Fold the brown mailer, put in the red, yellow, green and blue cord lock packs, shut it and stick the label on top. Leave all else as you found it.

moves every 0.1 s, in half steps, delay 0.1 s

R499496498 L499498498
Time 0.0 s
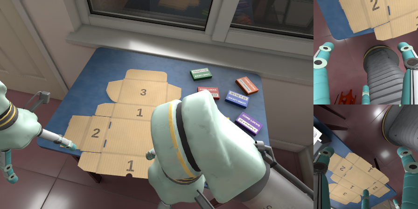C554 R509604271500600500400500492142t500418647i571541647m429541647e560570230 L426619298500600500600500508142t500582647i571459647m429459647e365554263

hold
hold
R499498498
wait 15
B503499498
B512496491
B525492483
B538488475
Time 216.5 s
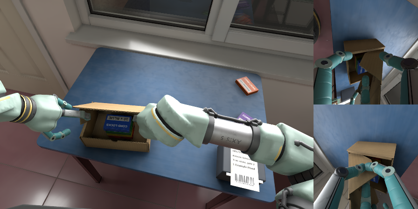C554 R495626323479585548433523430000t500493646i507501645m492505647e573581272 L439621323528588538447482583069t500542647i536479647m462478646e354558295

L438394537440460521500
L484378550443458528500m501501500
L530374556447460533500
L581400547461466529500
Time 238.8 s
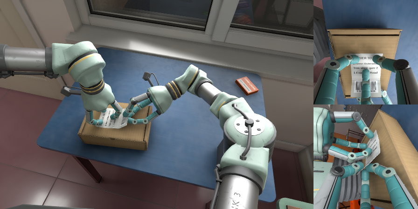C554 R480632332414532460537593495006t500486646i506505646m490505646e548589291 L460634334501600503460498592033t500526646i521487646m480489646e396558306

Rt500496500i513505500 Lm491493504
Rt500500501i511504500 Lm491493503
Rt500502500i508505501m499501500 Li503499501
Ri507505501
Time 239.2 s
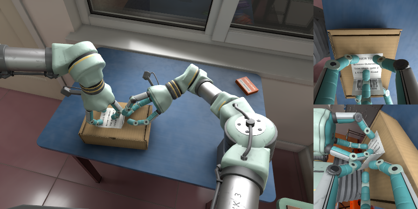C554 R480631332414532460537593496020t500481647i517507645m484508647e548589291 L460634334501600503460498592035t500526646i521487647m477488647e396558306

Ri505506502m500501500
R505504497t500501500i504505501m501500500 Lm494494502
R514504495t500504498i496501499m505497497
R526502495t500507497i491498497m509495495
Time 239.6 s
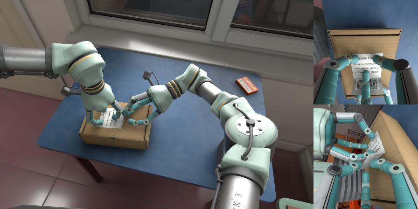C554 R480631332414532460537593496021t500482646i519508646m485509646e548589291 L460634334501600503460498592037t500526646i522487647m476486647e396558306

R537502493t500508497i489497496m510495495
R548498492t500505498i493499497m506497497 Lm496496502
R555496490499500498500t500494503i504505504m492504504 Lm497496502
R568494487497500489500i508506506
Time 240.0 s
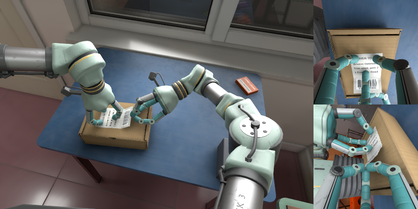C554 R486631331414532460537593495003t500490643i510505642m494504642e550589289 L460634334501600503460498592037t500526647i522487647m475486647e396558306

R585496486497500474500i508506506 Lm498497502
R591506485495500464500i505504503
R585522486494500461500i502503501
R561544488494500467500i500503500e497486503 Lm499498501
